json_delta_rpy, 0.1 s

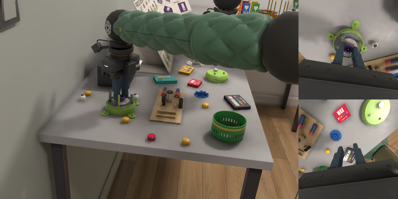R 575 -150 117, 0 0 -100, -74 -67 0, 28. L 894 -12 49, 0 0 -100, -69 -72 0, 23. Camera 863 858 474, -6 -89 -45, -100 4 4

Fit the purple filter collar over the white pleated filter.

{"left": {"position": {"x": -0.1, "y": 0.0, "z": -1.5}, "grip": 0.00}}
